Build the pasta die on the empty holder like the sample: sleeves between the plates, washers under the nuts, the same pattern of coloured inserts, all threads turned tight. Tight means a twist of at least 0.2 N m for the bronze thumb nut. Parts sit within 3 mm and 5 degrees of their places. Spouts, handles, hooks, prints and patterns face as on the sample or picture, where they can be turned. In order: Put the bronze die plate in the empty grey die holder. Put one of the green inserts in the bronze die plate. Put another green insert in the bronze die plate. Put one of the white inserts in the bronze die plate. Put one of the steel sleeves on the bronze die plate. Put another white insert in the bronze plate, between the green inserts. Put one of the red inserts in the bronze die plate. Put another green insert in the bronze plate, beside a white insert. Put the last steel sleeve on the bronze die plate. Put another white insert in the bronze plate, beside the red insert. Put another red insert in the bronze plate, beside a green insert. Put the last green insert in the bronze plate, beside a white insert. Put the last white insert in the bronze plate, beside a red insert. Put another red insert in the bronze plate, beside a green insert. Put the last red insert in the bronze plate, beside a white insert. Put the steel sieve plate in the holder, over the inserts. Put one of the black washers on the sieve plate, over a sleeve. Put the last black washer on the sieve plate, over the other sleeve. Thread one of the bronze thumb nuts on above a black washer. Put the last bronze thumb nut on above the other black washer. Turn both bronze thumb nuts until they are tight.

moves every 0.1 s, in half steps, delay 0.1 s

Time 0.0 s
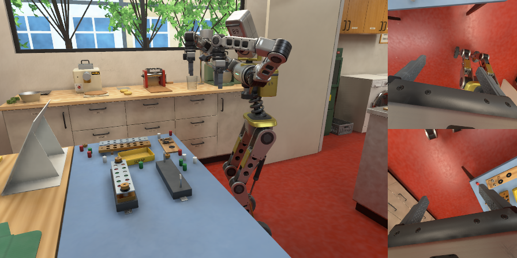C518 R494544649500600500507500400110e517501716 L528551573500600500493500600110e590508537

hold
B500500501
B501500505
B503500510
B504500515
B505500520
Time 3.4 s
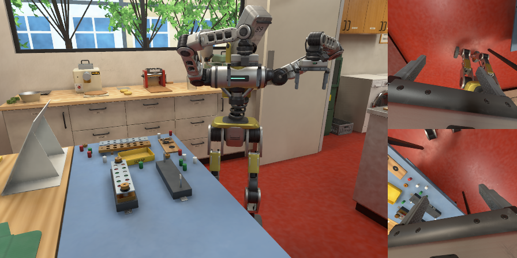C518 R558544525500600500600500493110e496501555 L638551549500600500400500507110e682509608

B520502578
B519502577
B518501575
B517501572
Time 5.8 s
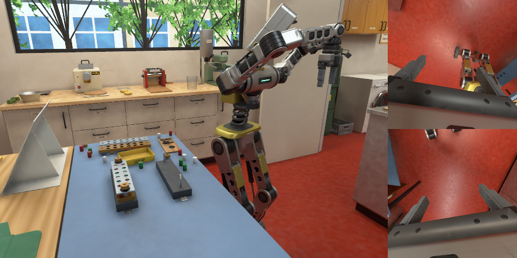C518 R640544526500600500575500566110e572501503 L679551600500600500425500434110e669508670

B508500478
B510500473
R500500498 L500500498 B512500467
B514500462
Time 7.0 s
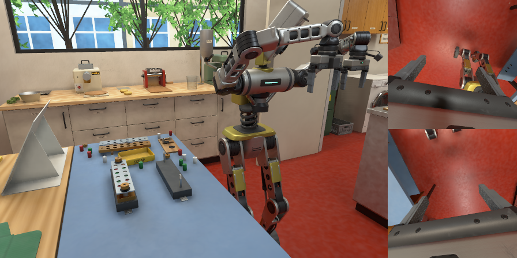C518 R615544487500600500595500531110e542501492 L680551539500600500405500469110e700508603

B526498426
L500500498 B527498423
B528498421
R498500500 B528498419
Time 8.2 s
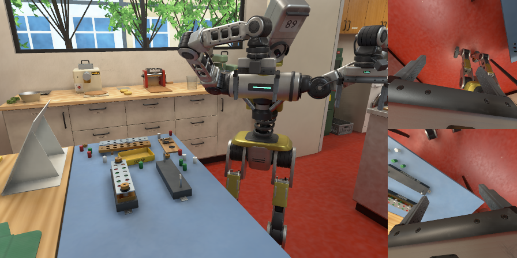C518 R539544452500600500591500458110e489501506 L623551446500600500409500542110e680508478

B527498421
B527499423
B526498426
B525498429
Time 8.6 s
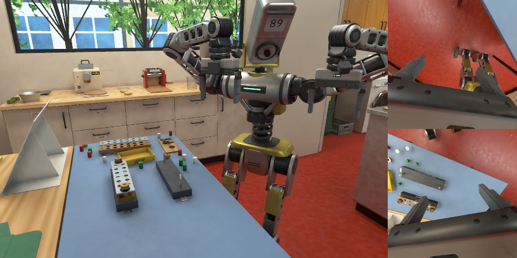C518 R511544454500600500578500437110e476501518 L591551428500600500422500563110e655508446

R500500502 B524499432
B523499435
B522499439
B520499443
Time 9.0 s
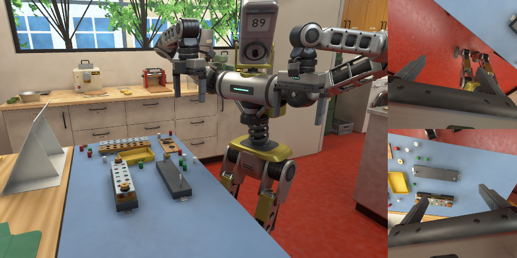C518 R488544461500600500563500423110e467501531 L561551419500600500437500577110e628508423

B518499447
B517499452
L502500500 B515499457
R500500498 B513499462
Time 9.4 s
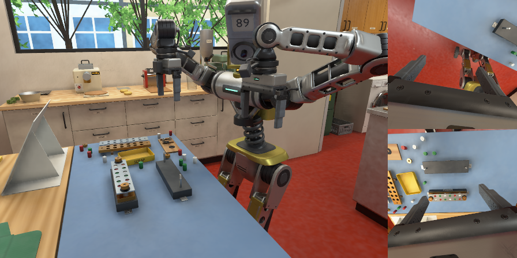C518 R472544470500600500550500413110e463501541 L537551416500600500450500586110e606508411

B511500467
B510500473
B508500478
L502500500 B506500484
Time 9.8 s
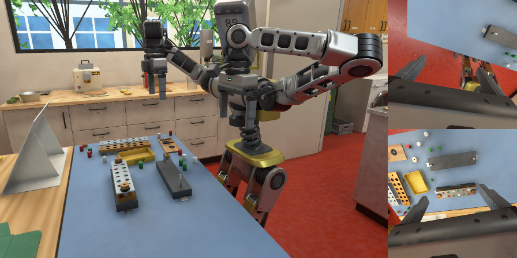C518 R463544476500600500542500409110e461501547 L523551416500600500458500591110e592508405

R502500500 B504500489
hold
hold
hold
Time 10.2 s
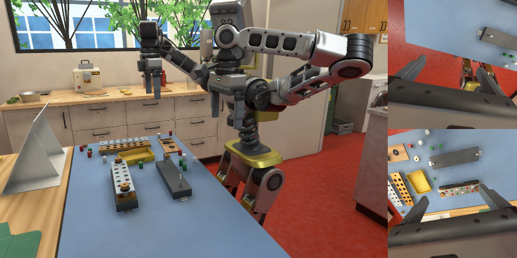C518 R461544478500600500539500408110e461501549 L519551417500600500461500592110e589508404

hold
hold
R488514516500500500463
R476528536500502500500
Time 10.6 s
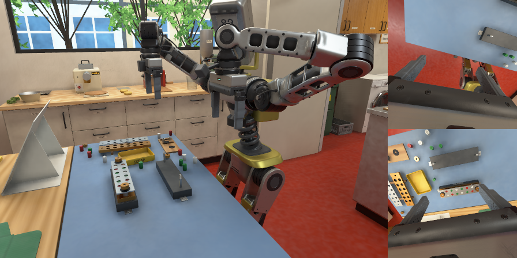C518 R461544478500600500539500408108e460502550 L519551417500600500461500592110e589508404

R461540557
R450548571500502500500
R446552578500504500500
R446550578e483528578
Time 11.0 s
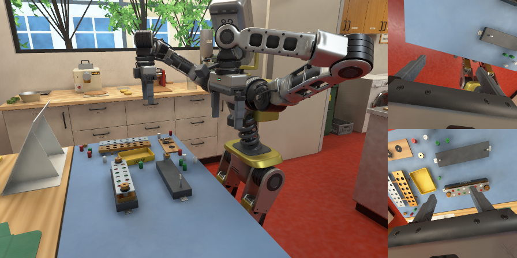C518 R451553491500600500538500407073e454508565 L519551417500600500461500592110e589508404

R446550578500502500500e489528575
R448552579500504500500e494532574
R448554579
R446554576502504500500
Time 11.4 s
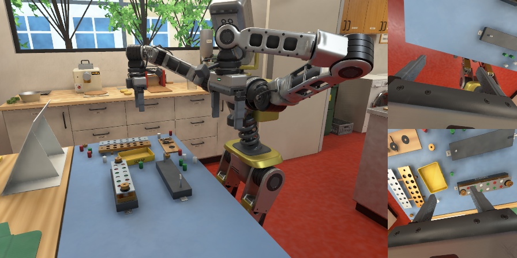C518 R440565509500600499535499406073e452515582 L519551417500600500461500592110e589508404

R446554576
R449556575500502500500
R449558575500504500500
R449558575e510530545
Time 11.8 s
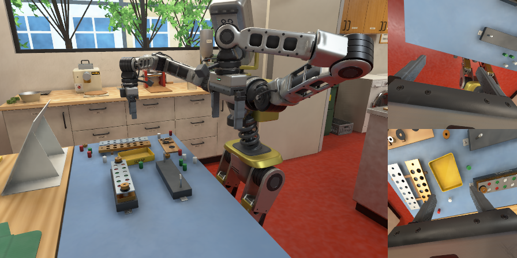C518 R428578526500600499533499406073e453525595 L519551417500600500461500592110e589508404

R449560573500502500500e512526539
R450562571500504500500
R452566569
R455572566
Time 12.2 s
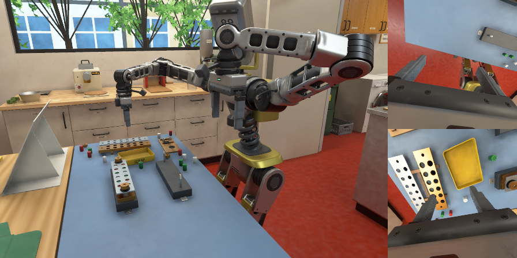C518 R417591542501600500531499405073e456531603 L519551417500600500461500592110e589508404

R458578560502502502500
R464580553502504502500
R476568534500502500500
R488550516
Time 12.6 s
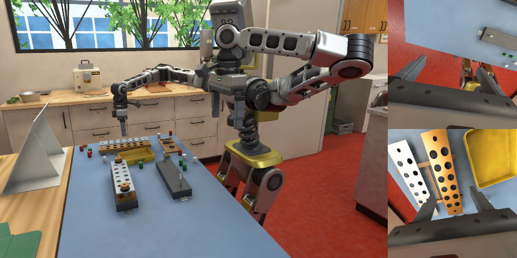C518 R408608555500600500529500404073e456538606 L519551417500600500461500592110e589508404

R495526505
hold
hold
hold
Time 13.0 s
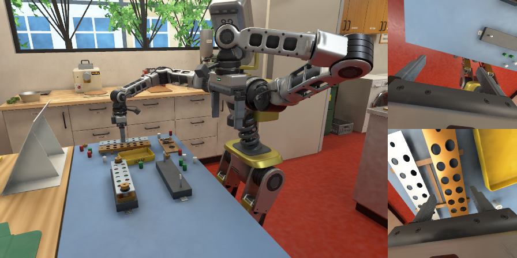C518 R407613556500600500529500404073e456540605 L519551417500600500461500592110e589508404

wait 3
L498500502503500503500
L493500503507500506500
L491502502508500508500
L489502504512502513500
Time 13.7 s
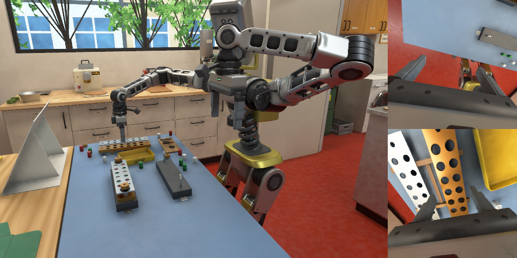C518 R407613556500600500529500404073e456540605 L518551417497600503461496592110e589511403

L485500505515502516500
L480500506516502518500e508530490
L475498509520502521500
L473496510522502521500
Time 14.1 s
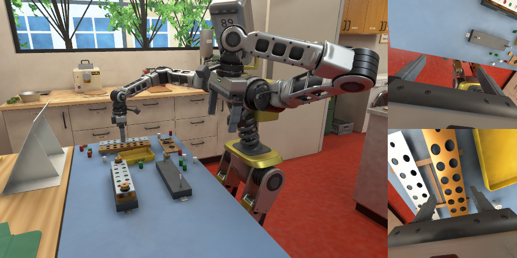C518 R407613556500600500529500404073e456539605 L514551419485598515464480591110e591519400

L469496510525504524500
L464492513526504528500e500564482
L462486516530504531500e495564485
L459480520532506532500
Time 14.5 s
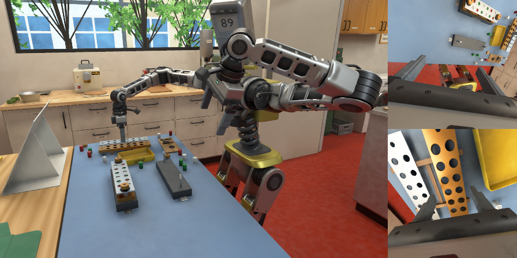C518 R407613556500600500529500404073e456540605 L507550421467588535473456586110e591532396

L456478521532508532500
L454472523533510534500e471578483
L451464526535510536500e458584487
L450458530537512537500e449584491
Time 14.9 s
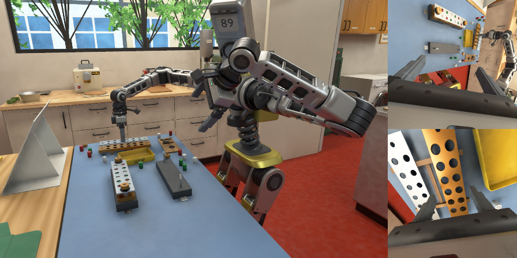C518 R407613556500600500529500404073e456539605 L497544426450565558493431572110e584549392

L449454534539514537500e444580496
L451446536539514537500e436572500
L453438539539516535500e423568505
L456432543539518535500
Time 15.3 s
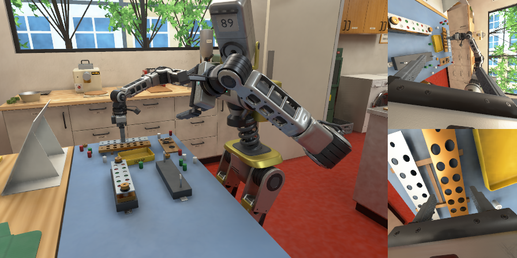C518 R407613556500600500529500404073e456540605 L486533434444529577521415548110e569565392

L457428548537518535500
L457428554539520529500
L441450561543522508500
L417498568538524478500
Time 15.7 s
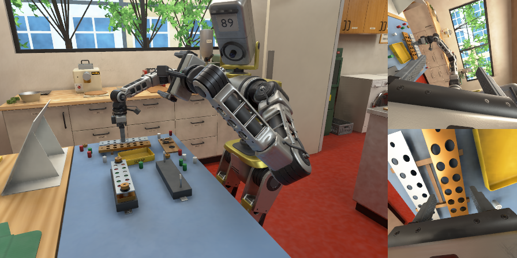C518 R407613556500600500529500404073e456539605 L476517445455492589546413516110e547575398

L407544580519526459500
L410568599500526453500
L423580616486526454500
L437588625475526456500
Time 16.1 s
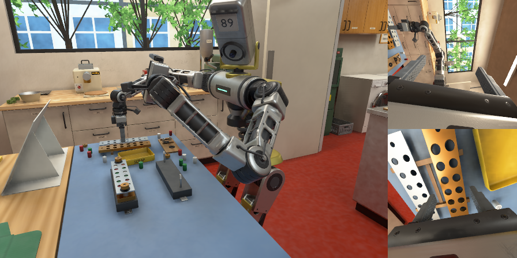C518 R407613556500600500529500404073e456539605 L457527465471494595519402499110e526574406

L450592626466524458500
L463596623460522460500e422454546
L474600615455518463500e430450548
L484602599450514468500e437450552
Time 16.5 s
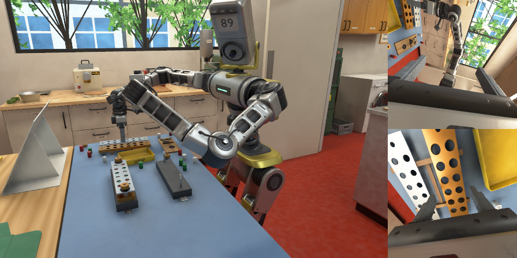C518 R407613556500600500529500404073e456540605 L446549497494529595488405528110e508565417

L492602582447510472500e443448555
L494598564444506475500e453448555
L494592546443502481500e459450556
L494586527443500487500e466448554
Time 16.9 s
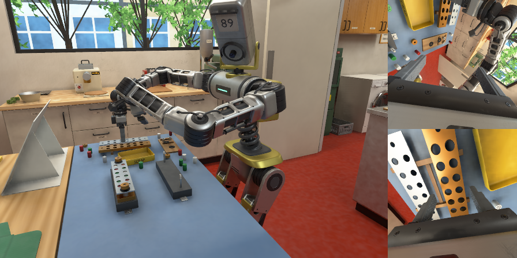C518 R407613556500600500529500404073e456540605 L445568511507561579476425561110e497554430

L492578510444496492500e472452551
L488566499448494497500e476458552
Re500502500 L486554489451494499500e481458549
L484544480453492500500e488460544
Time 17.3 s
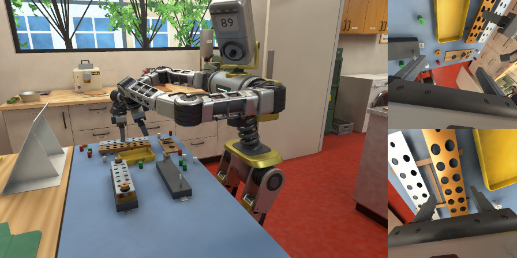C518 R407613556500600500529500404073e456540605 L443585513510587548470457585110e491544442

L483534476456490503500e491468541
L483524476462492506500e494472536
L483516476468494507500e495470534
L485510476472494506500
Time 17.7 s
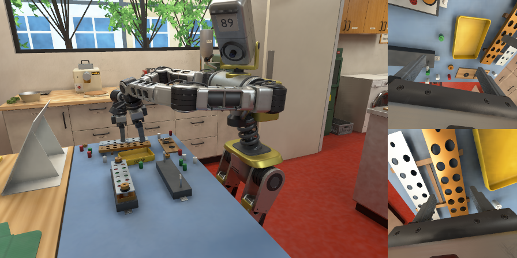C518 R407613556500600500529500404073e456540605 L439592508505598518465484592110e490537450

L486504479476494505500
L489502483483494504500
L492502488487496503500
L495500493493498503500
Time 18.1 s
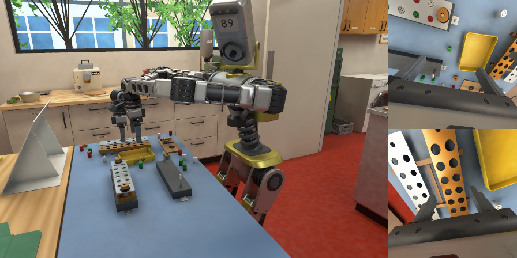C518 R407613556500600500529500404073e456540605 L436593503501600502461498592110e489535455

hold
hold
R504508501e500498500 L500500500
R508518500e500498500
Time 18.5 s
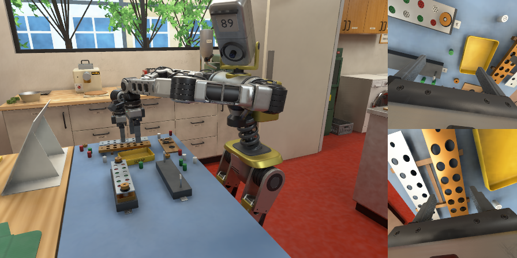C518 R407613556500600500529500404073e456540605 L436593503500600500461500592110e489534455

R508528500
R506534501
R504534501 L500500500498500500500
R502530500 L500500500
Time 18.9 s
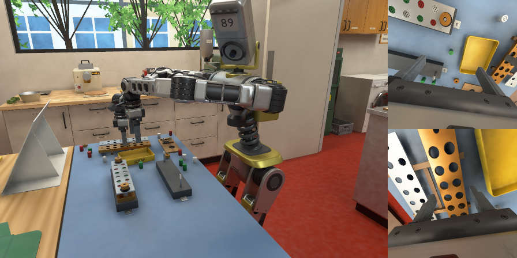C518 R409620556500600500529500404073e456541605 L436593503500600500461500592110e489534455

R500524500
R500516500
hold
L500500500
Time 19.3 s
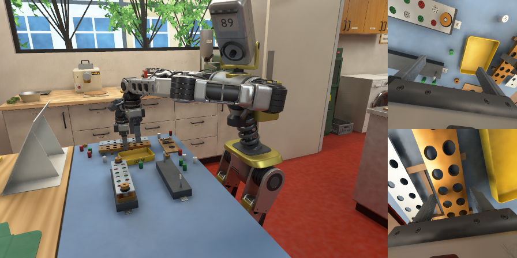C518 R409624556500600500529500404073e455543604 L436593503500600500461500592110e489534455

hold
hold
R500500500500500500460 L503496484500500500460
R500500500500500500460 L510490465500500500460
R500500498500500500460 L517490442500500500460
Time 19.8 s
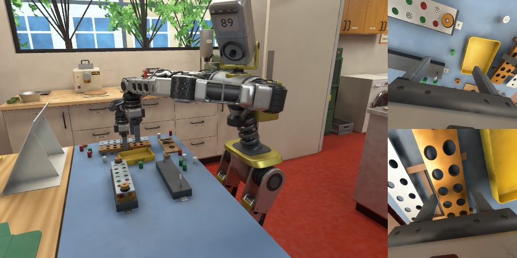C518 R409624556500600500529500404057e455543604 L436592499500600500461500592070e490533451

R500496498500500500490 L520494427500500500460
R500488498500500500490 L522498421
R500476498500500500490 L524498421
R498460498 L524498421
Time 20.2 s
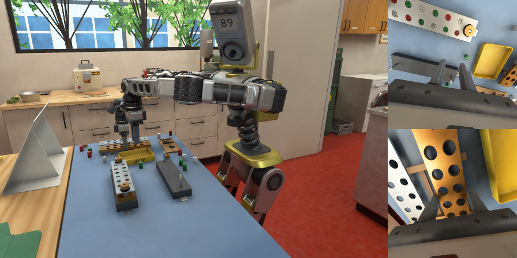C518 R409624556501600500529500404058e456543605 L441591482500600500461500592030e495532435

R499446494500502502500 L524500421
R508428481500508502500 L524502419
R516420465500514502500 L524502419e540498441
R526430438500524502500 L524502421e540496447
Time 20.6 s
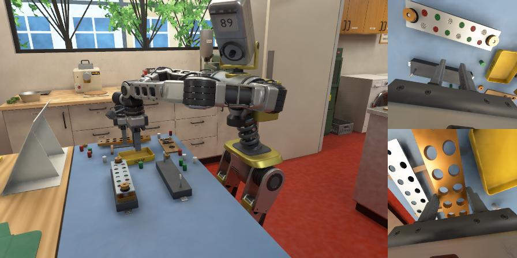C518 R411611552500600500523500403058e456538605 L446591465500600500461500592030e503532421

R536446422500532500500e483472466 L524504421e539496453
R539458415500534500500e481474457 L524508421e541504452
R541464417500534500500e480478453 L524508421e543508454
R541470415500534500500e481480449 L524508421e542506460
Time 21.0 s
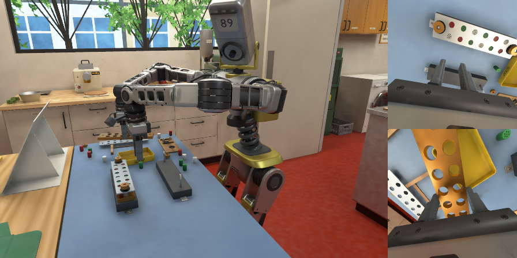C518 R419603534500600501497501400058e452533596 L451593447500600500461500592030e513532410

R539472416500534502500e482482445 L524510421
R539478416498534500500e483482439 L524510421
R541480417498534500500e485484437 L524512421
R541480417500534500500e487486430 L523514423
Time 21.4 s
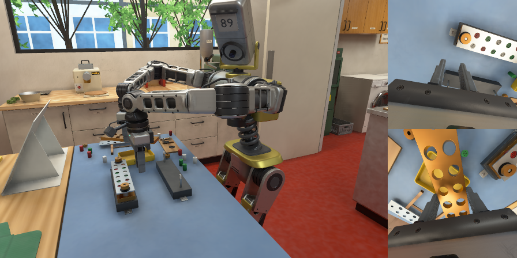C518 R427600515500600500470500405058e448530583 L456595430500600500461500592030e522534402

R541480417500534500500e491484428 L523516423
R539482416498534502500e495484429 L523518423
R539484416498534502500e498490426 L523522423
R541486419500534500500e502490425 L522526427
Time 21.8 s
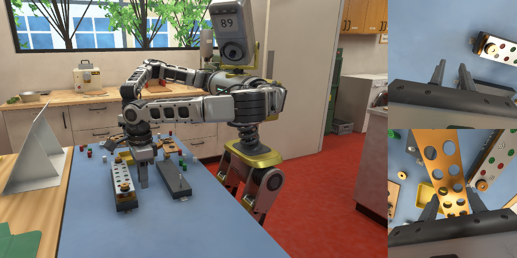C518 R436597497500600500445500417058e447528567 L460599412500600500461500592030e531536397

R541488419500534500500e507490422 L520532429
R539488416500534500500e511494421 L519542434
R539490416498534500500e516496420 L516550444
R541492419498534500500 L512546464
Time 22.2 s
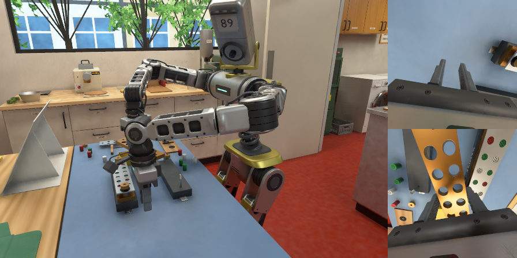C518 R445597478500600500424500435058e449527548 L464609398500600500461500592030e535541394

R541492419500534500500 L506534483
R539494418500534500500 L501518494
R538496422500532500500
R530498439498524502500
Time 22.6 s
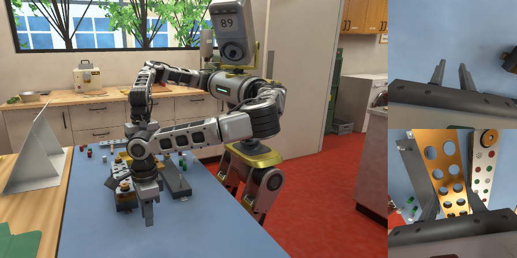C518 R453598460501600501409501457058e455529530 L465614395500600500461500592030e535543394

R522500458498516502500 L502498502
R508498481500508500500
R503494497500502500500
hold
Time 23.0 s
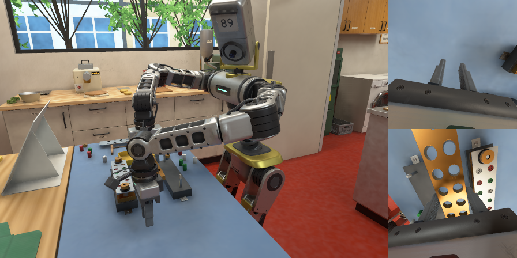C518 R456599454500600500406500465058e458530525 L465614396500600500461500592030e536543394

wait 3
L502498500
hold
hold
R513484517
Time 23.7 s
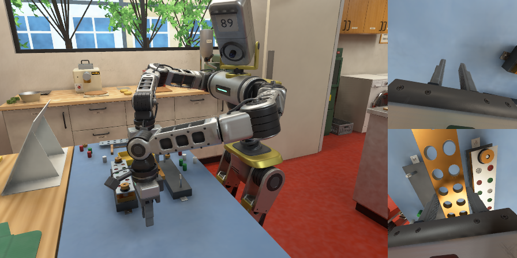C518 R456599454500600500406500465058e458530525 L465613395500600500461500592030e536543394

R527480535
R547484556
R560496571 L502498502
R563512577e484478546
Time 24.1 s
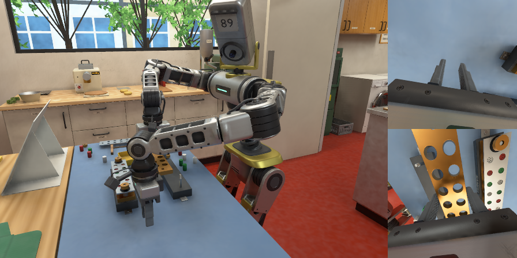C518 R465598465500600499406500465058e454525535 L465613396500600500461500592030e536543394

R558522572e490482535
R540530550e494496517
R521528525502500500500e498508502
R508516508e499508496
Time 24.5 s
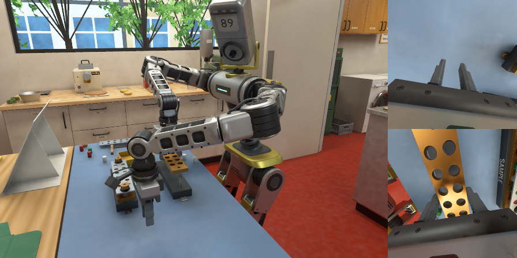C518 R474606476500600500406500465058e452524540 L465613396500600500461500592030e536543394

Re500502498
hold
hold
hold
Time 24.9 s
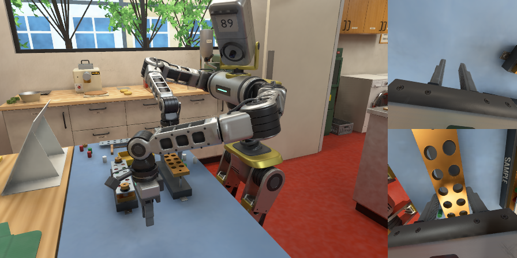C518 R475607477500600500406500465058e452525540 L465613396500600500461500592030e536543394

R500494502
R500496502
R500498500
R500502500
R502506500
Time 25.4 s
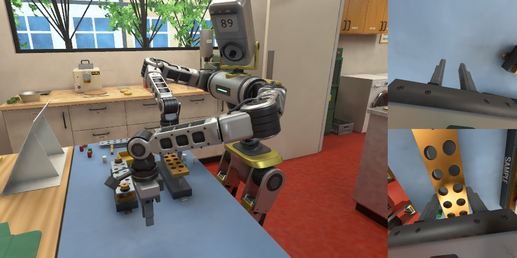C518 R474608477500600500406500465058e452526539 L465613396500600500461500592030e536543394

R502508500
R500508498
R500506500
R500504500
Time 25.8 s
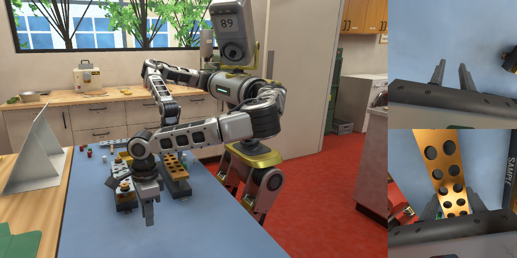C518 R475611477500600500406500465058e452528539 L465613396500600500461500592030e536543394

R500502500
hold
hold
R500494502
R500488502
